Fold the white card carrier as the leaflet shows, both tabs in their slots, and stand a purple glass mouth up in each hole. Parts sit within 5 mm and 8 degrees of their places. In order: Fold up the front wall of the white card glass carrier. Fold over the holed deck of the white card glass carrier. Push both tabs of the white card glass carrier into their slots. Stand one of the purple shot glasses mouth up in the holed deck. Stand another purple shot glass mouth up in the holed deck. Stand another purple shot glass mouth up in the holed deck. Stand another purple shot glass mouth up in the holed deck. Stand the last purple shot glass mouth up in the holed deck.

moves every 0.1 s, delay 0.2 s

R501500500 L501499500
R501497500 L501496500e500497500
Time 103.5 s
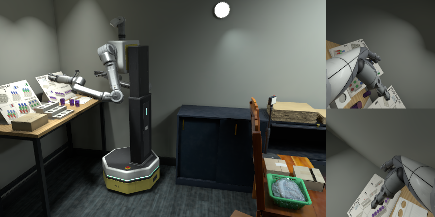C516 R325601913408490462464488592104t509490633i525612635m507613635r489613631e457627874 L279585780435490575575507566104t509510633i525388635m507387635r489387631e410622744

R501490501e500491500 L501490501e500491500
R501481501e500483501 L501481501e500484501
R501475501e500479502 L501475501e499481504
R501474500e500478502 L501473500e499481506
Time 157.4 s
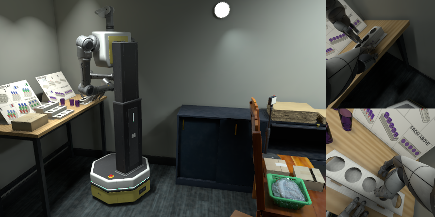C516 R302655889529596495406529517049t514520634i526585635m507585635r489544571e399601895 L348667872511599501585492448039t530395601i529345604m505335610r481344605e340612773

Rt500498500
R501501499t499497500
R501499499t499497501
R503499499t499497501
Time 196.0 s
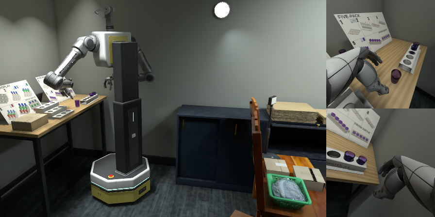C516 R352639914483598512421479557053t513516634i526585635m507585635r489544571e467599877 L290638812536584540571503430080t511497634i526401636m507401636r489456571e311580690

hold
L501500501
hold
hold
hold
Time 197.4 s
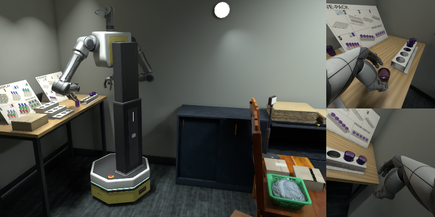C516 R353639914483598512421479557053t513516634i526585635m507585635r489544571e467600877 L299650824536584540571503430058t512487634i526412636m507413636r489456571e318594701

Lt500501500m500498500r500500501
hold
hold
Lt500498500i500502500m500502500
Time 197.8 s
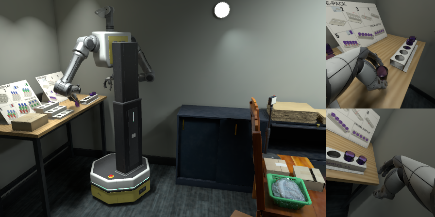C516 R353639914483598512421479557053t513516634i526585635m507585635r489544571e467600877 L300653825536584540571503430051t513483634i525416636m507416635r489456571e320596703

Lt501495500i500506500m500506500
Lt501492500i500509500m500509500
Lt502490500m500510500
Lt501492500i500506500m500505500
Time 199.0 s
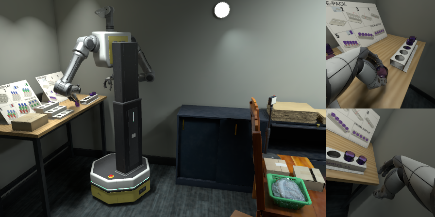C516 R352639914483598512421479557053t513516634i526585635m507585635r489544571e467600877 L300653825536584540571503430032t515474634i525425635m506425635r489456567e320596703

Lt503467489i498518495m499516495r500499497
L501497500t502472491i498515496m499514496r500499497
L501482501t501476493i498514496m499512496r500499497
L501467504t501480494i498512497m500510496
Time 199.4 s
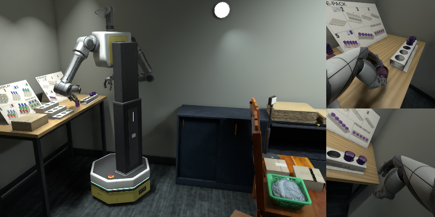C516 R352639914483598512421479557053t513516634i526585635m507585635r489544571e467600877 L300653825536584540571503430033t515474634i526425635m507425635r489456563e320596703

L505462517t501482496i499511498m500509497r500499498
L509466533500499500500t501480495r500498499
L512473544t502473492i498514496m500512496
L513480549500498500500t502472492e497520548
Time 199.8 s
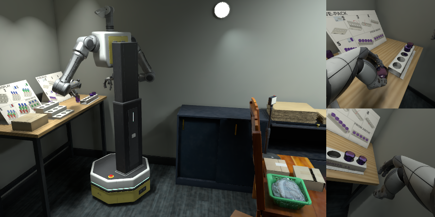C516 R353639914483598512421479557053t513516634i526585635m507585635r489544571e467600877 L301640830536584541571503430034t514476634i526426636m507425635r489454561e318595704

L514487551t502470491i498516495m500514495
L514491551500498500500t503468490i498517496m499515495
L514497551t503467490
L514501551500498500500t503468490
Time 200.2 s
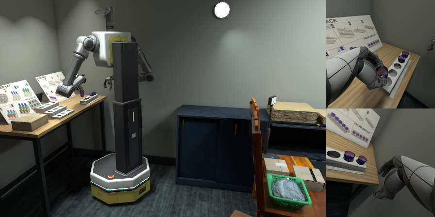C516 R352639914483598512421479557053t513516634i526585635m507585635r489544571e467599876 L306633851535584541573503432033t514475634i526426635m507426635r489453560e316604723

L512507547t502470491i498516495m500514495
L510512541t502473492i498514496m500512496e510506541
L507514534501499501500t502476493i498513496m500511496e508504532
L506514526t501478494i498512497m500510497
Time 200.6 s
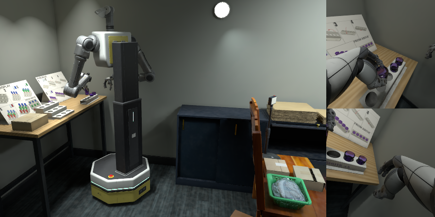C516 R353639914483598512421479557053t513516634i526585635m507585635r489544571e467599876 L310635872535584541574502433033t514475634i526426636m507426635r489453560e320610745

L503508513t501479495i498511497
L501503503t501479495
Lt501478495
Lt502477494
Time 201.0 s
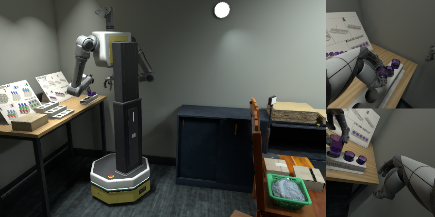C516 R353639914483598512421479558053t513516634i526585635m507585635r489544571e467600876 L312640882534584542575503433034t514476634i526426636m507426635r489453560e322611756

Lt502476494
Lt502476494
Lt502475493i499512497
Lt502475493
Lt502476494
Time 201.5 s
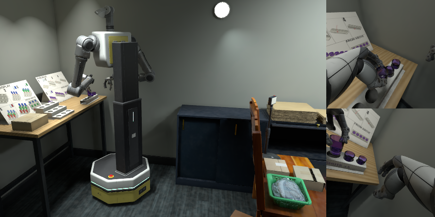C516 R353639914483598512421479557053t513516634i526585635m507585635r489544571e467599876 L312640882534584542575503434033t514476634i526426636m507426635r489453560e322611756

L499498498t502476494i498512497
Lt502476494
L500499498t502477494
Lt502477494
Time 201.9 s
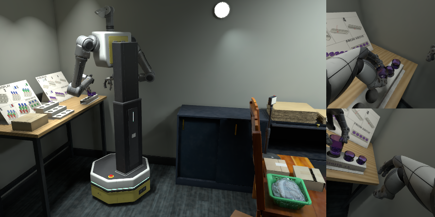C516 R353639914483598512421479557053t513516634i526585635m507585635r489544571e467599876 L312640882534584542575503434033t514476634i526426636m507426635r489453560e322611756

Lt502477494
L500505498t502476494
L501517498t502476494
L501524498t502476494
L501524498t502477494
L500520498t502477494
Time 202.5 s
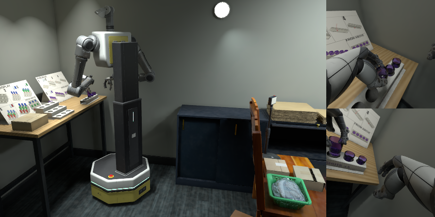C516 R353639914483598512421479557053t513516634i526585635m507585635r489544571e467599876 L312643882534584542575503434033t514476634i526426636m507426635r489453560e323611756

L500515498t502477494
L500509498t502476494
Lt502476494
Lt502475493
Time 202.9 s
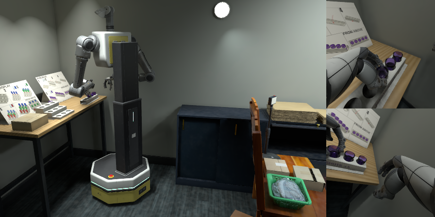C516 R353639914483598512421479557053t513516634i526585635m507585635r489544571e467599876 L312652882534584543575504433033t514476634i526426636m507426635r489453560e326612756

Lt503475493m499511497
Lt503475493i498513497
Lt501487498i499506499m500505499
L501504497t500501500i500501500m501500500
Li500499500m500499500
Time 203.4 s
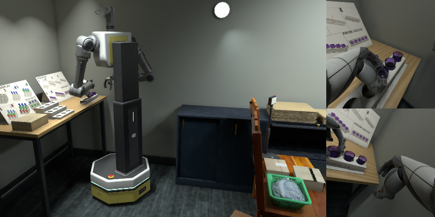C516 R353639914483598512421479557053t513516634i526585635m507585635r489544571e467600876 L312652882534584543575504434033t514475634i526426636m507426635r489453560e327612756

L502503497
Lt500501500i500499500m499499501
L501503497m499498501
L499496495t499505500i500495500m499494501
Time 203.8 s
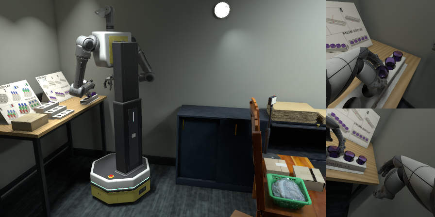C516 R353639914483598512421479557053t513516634i526585635m507585635r489544571e467600877 L312652881534584543575504434037t514477634i527424636m508425635r489453560e327612755

L496483491t499509500i499490499m499489501r500502505e487496493
L492471488t498510500i499487499m499487500
L489465485500499500500t499509500i499490500m500489500r500501506
L484469478500495500500t499509500i500491500m500491500r500501506
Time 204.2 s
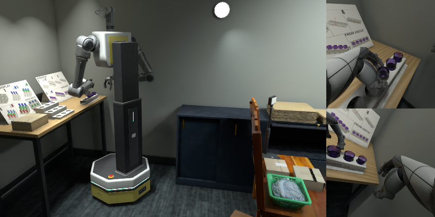C516 R353639914483598512421479557053t513516634i526585635m507585635r489544571e467599876 L311648879533584542575504434051t513483634i526416636m507416636r489455563e325612754

L478475469500490500500t499509500i500492500m500492500r500501505
L472481462500486500500i500493500m500494500
L470485458500484500500i500496500r500501502e511501472
L469489457500483500500e512500472
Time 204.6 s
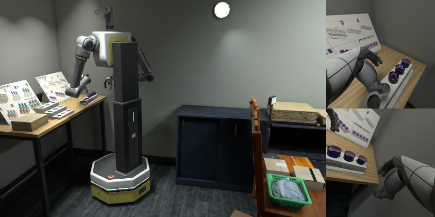C516 R353639914483598512421479557053t513516634i526585635m507585635r489544571e467599876 L303636869529584546581504442075t511495634i526404636m507404636r489456570e323611746

L468492457500482500500e515500474
L468494457500482500500
L468495457500483500500
L468497456499483500500
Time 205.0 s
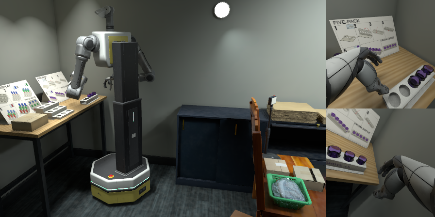C516 R353639914483598512421479557053t513516634i526585635m507585635r489544571e467599876 L290632851517584552593503463079t511497634i526401636m507402636r489457571e328611734

L468499456499482501500e515499482
L468501457500482501500e515499484
L468503457500482501500e515499486
L468504457500482500500e515499489
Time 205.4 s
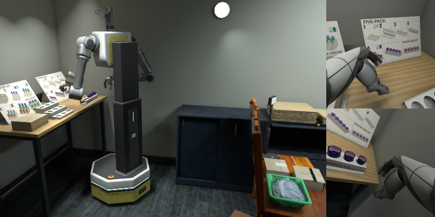C516 R353639914483598512421479557053t513516634i526585635m507585635r489544571e467599877 L276631833504584554599503487079t511497634i526401636m507402636r489457572e335610726

L469506457500482500500e514499492
L469509458499482501500e513499494
L469511458499482501500e511500497
L472511462500484501500
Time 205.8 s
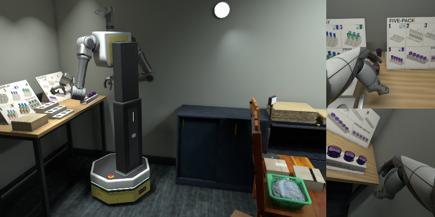C516 R353639914483598512421479557053t513516634i526585635m507585635r489544571e467599877 L263633815491584554599503512079t511497634i526401636m507402636r489457572e341610720

L477511467500487500500
L484508477499490500500
hold
hold
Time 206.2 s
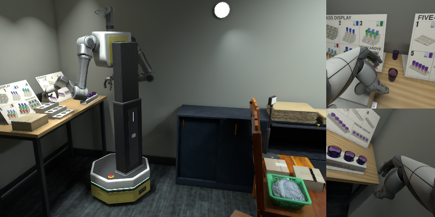C516 R353639914483598512421479557053t513516634i526585635m507585635r489544571e467599876 L252637800480584551595503532079t511497634i526401636m507402636r489457572e345610719

hold
L500500499
hold
L497503504t500498500i500503500m500503500
L492509514t501495500i500506500m500507500
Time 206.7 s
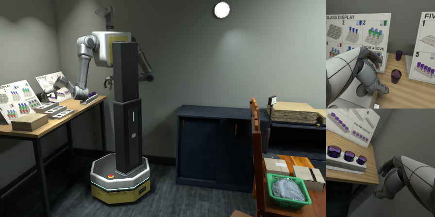C516 R353639914483598512421479557053t513516634i526585635m507585635r489544571e467599876 L251638799478584550594504535079t511497634i526401636m507402636r489457572e346610720

L488516523t501492500i500509500m500510500e487505521
L486521527t502490500i500510500m500505500e485505524
L488522524t501492500i500504500m500505500
L492521517t500497500i500504500m500504500
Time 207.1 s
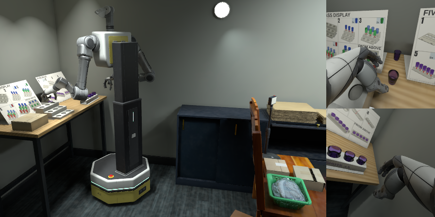C516 R353639914483598512421479557053t513516634i526585635m507585635r489544571e467599877 L247642804478584550594504535068t512492634i526407636m507408636r489457572e342611725

L496517510t500501500i500501500m500501500
L498512505t500493499i500506499m500504499r500500499
L499506503t500499500i500501500m500501500r500499500
Lt500496500i500502500m500503500
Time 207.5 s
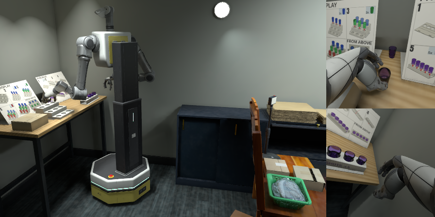C516 R352639914483598512421479557053t513516634i526585635m507585635r489544571e467599876 L243651813479584549594504535056t513486634i526413636m507413636r489457572e339613733

Lt500502500i500498500m500499500
hold
Lr500501500
Lt501496500i500504500m500504500
Lt501492500i500508500m500508500
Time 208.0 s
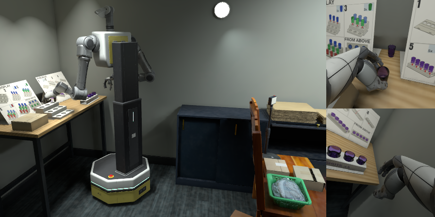C516 R353639914483598512421479557053t513516634i526585635m507585635r489544571e467599876 L243653814478584549594504535053t513484634i526415635m507415635r489456572e339613734

Lt502490500i500511500m500511500
Lt500497500i500501500m500501500
Lt501484497i499506499m500506498r500499498
Lt503469490i498514496m500513495r500500497
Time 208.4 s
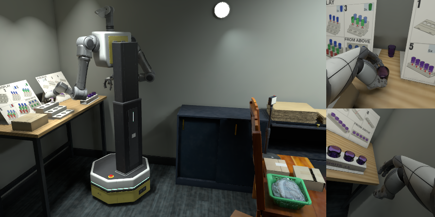C516 R353639914483598512421479557053t513516634i526585635m507585635r489544571e467599876 L243653814478584549594504535037t514477634i526423635m507424635r489457571e339613734

Lt504459483i498522493m499519492r500500497
Lt504462485m499518493r500500497
L501499499t503467488i498521494m499517494r500500497
Lt502473491i497518496m500514496r500500497
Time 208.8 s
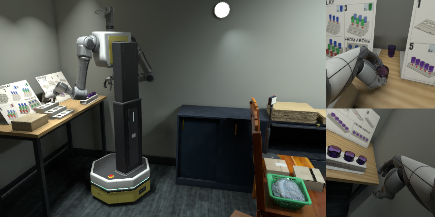C516 R353639914483598512421479557053t513516634i526585635m507585635r489544571e467599876 L243653814478584549594504535032t515472633i526422635m506425634r489457568e339613734

Lt502473491i497517496m500513496r500500497
Lt502475492i498515497m500511497r500499497
Lt501477493m500510497r500499497
Lt501478494i498514497r500499497
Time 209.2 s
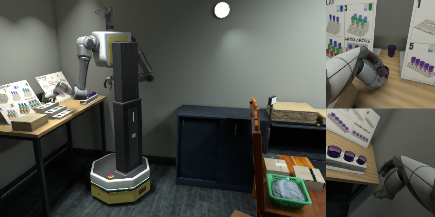C516 R353639914483598512421479557053t513516634i526585635m507585635r489544571e467599876 L243653813478584549594504535032t515473634i526423635m507425635r489456564e339613734

L501490500t501480494i498513497m500510497r500499498
L503473501500501500500t501480494m499509497e494498495
L511463506500505500500t501480494r500498499e493497490
L524464514500511500500t501476493i498514497m499510497e494497487
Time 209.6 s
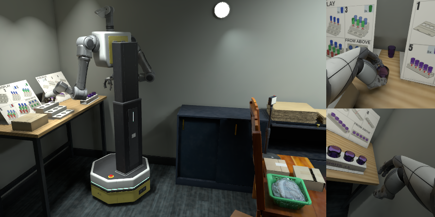C516 R352639914483598512421479557053t513516634i526585635m507585635r489544571e467599876 L243650814478584549594504535033t515473634i526423635m507425635r489455561e339613734

L535470521500516500500t502470490i498517495m500513495e496497487
L540476525500519500500t503466487i498520494m500515494e495496487
L541482527501520500500t503464486i498521494m500516494e493496489
L541486527501520499500t503464486e492496491
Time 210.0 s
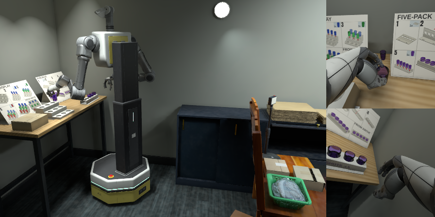C516 R353639914483598512421479557053t513516634i526585635m507585635r489544571e467600876 L254636821487584552598504518032t515473634i526423635m506426635r489453560e337612730

L541489527500520499500t503465486i497520494e490496493
L541491527500521499500t502466488i497519495m499515495e488496496
L542494527500521499500t502468489i497518495m499514495e487497498
L542497527501520499500t502470489i498517495m500513495e487497500
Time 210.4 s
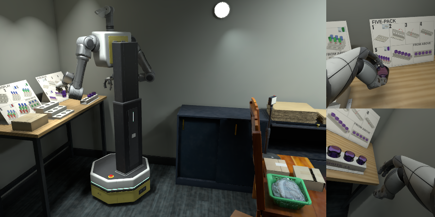C516 R353639914483598512421479557053t513516634i526585635m507585635r489544571e467599876 L273631834504584553599504486032t515473634i526423635m507426635r489453560e333610726

L542499527501520500500t501473491i498516496m500512496e485497503
L542501527501520500500t501475492i499515496m500511496
L541504526500520499500t501475492m500510496
L541506527500520499500t501475492
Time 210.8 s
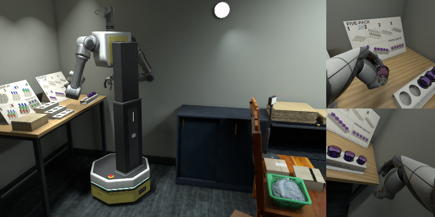C516 R353639914483598512421479557053t513516634i526585635m507585635r489544571e467599876 L289630845517584551593504462032t515473634i526423635m507426635r489453560e330609727

L538510529500518499500t501475492
L532514531500514499500t501473491i497516496m499512496e489501522
L523515531501509499500t501471490m499513495e493502525
L513515529501505500500t501470489i497517495
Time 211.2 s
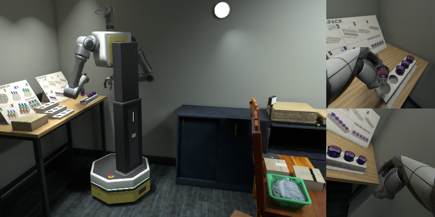C516 R353639914483598512421479557053t513516634i526585635m507585635r489544571e467599876 L305634857530584544580503440032t515473634i527423635m507425634r489453560e325609732

L506512521t501469489i498518495
L502505510t501469489m499514495
Lt502468489
Lt501469489
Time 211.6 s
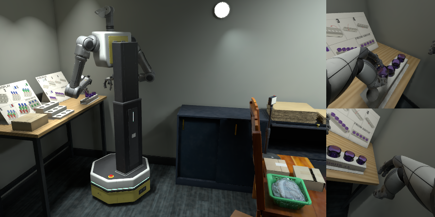C516 R353639914483598512421479557053t513516634i526585635m507585635r489544571e467599876 L310640868533584543576503435032t515473633i526423635m507426634r489453560e323611742

Lt501469489m500513495
Lt501470489
Lt501470490
L500506499t501470490i498517496m500512496
L501517499t501471490
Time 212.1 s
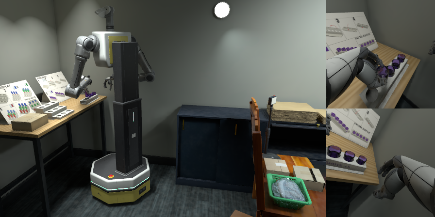C516 R353639914483598512421479557053t513516634i526585635m507585635r489544571e467599876 L310640868533584543576504435032t515473634i526423635m507426634r489453560e324611742

L501524499t501471491
L500524498t501472491
L500520498t501472491i497516496
L500515499t500473491m499511496
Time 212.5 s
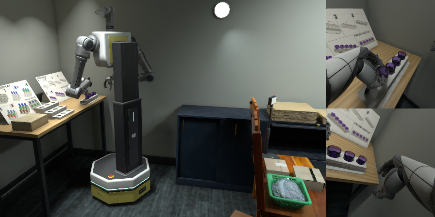C516 R353639914483598512421479557053t513516634i526585635m507585635r489544571e467599876 L310646868533584543576504435032t515473634i527423635m507426635r489453560e326611742

L500509499t500474492i497515496
Lt500474492i498515496
Lt501471490i498516495m500512496
Lt501470490i498517495
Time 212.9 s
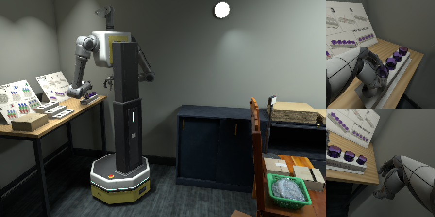C516 R353639914483598512421479557053t513516634i526585635m507585635r489544571e467599876 L310652868533584543576504435032t515473634i526423635m507426634r489453560e328612742

Lt501469490m500513496
L501503498t500484496i499509498m500506498
Lt500501500i500500501m499500500
L502503497i500499500
Lm500499500
L502503497t500501500i500500499m500499500
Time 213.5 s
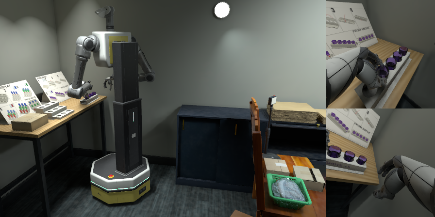C516 R353639914483598512421479557053t513516634i526585635m507585635r489544571e467599877 L310652868533584543576504435034t515474634i526423635m507425634r489453560e328612742

Li500499500
L500495495t499505500i499496500m499495501
L496482492t499508500i499492500m499490501r500502505
L491469489499499500500t498511500i499489500m499486501e482494491
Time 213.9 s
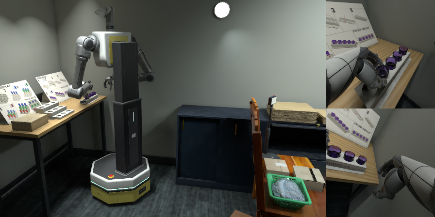C516 R353639914483598512421479557053t513516634i526585635m507585635r489544571e467599876 L310652868533584543576504435037t514475634i527420635m507424634r489453560e329612742

L486464486i500492500m500491501r500501506
L478467483497497501500t499505500i500497500r500501506
L466472481495494504500i500501500r500501505
L457478479494491505500r500501504
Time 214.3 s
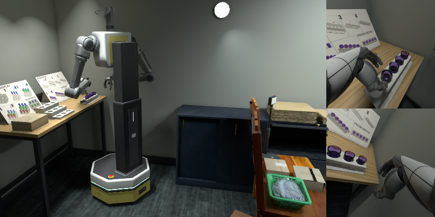C516 R353639914483598512421479557053t513516634i526585635m507585635r489544571e467599877 L307642863532584543577503436060t513486634i525410635m506410635r489455565e323610738

L454482478493490505500
L453484477493490506500e478489495
L452486475493490506500
L452488474492490506500
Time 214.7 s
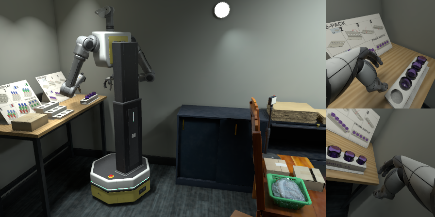C516 R353639914483598512421479557053t513516634i526585635m507585635r489544571e467599876 L290633855523589539583503445062t512488634i525410635m507410635r489456571e316607735

L453490475492490506500
L452491475492490507500
L452493475493490507500e481489496
L452495475492490506500e481488497
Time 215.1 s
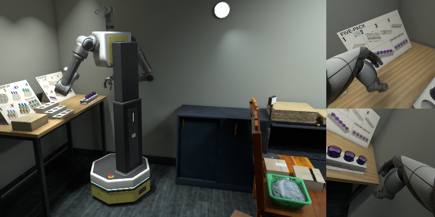C516 R353639914483598512421479557053t513516634i526585635m507585635r489544571e467599876 L270628844510594531590505457062t512488634i525410635m507410635r489456571e307602732

L452497476492490506500e483489500
L451499478492489506500e484490503
L450502480492489507500
L450505484492489507500
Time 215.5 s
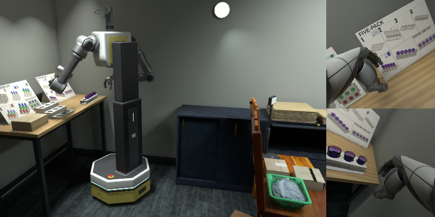C516 R352639914483598512421479557053t513516634i526585635m507585635r489544571e467599876 L249626833499598521595508469062t512488634i525410635m507410635r489456571e300598731

L449510489493489507500
L454512494493490506500
L461512497494492506500
L474508498496494504500e490495516
